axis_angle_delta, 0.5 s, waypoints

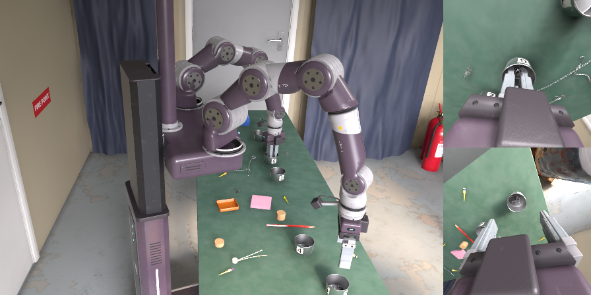R 290 -514 154, 1 -1 -100, -54 -84 0, 94. L 479 259 29, 0 0 -100, -99 -11 0, 15. Base. Camera -340 -1193 882, 33 83 -44, 93 -36 2

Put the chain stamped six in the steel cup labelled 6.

right position: 0.0 0.0 0.0
left position: 0.0 -0.1 -0.1; rotation: 0.66 0.75 0.04 0.1; gripper: 3.0
base: 0.0 0.0 0.0
